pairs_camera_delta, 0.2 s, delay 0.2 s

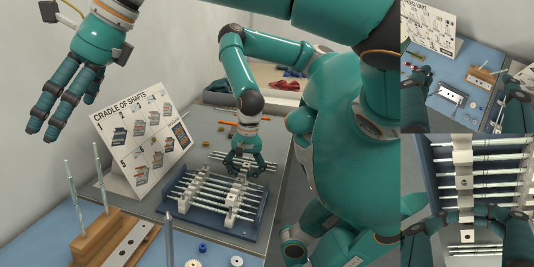R 132 130 816, -2 91 41, -93 -17 33, 16, tips 0 -18 129, 12 15 130, -12 15 130. L -197 -36 402, -52 79 33, 1 -39 92, 126, tips 0 75 146, 12 -74 146, -12 -74 146. Base. Camera 554, 1 -90 -43

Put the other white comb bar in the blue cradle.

R: position x=+1 y=+10 z=+5 rotation rx=-0.1 ry=+0.0 rz=+0.0 grip=-15 thumb thumb_x=+0 thumb_y=+19 thumb_z=-11 index index_x=+0 index_y=-16 index_z=-10 middle middle_x=+0 middle_y=-15 middle_z=-9 | L: position x=+0 y=+0 z=+0 thumb thumb_x=+0 thumb_y=-1 thumb_z=+0 index index_x=+0 index_y=+0 index_z=+0 middle middle_x=+0 middle_y=+0 middle_z=+0 | base forward=+0 left=+0 turn_left=+0.0
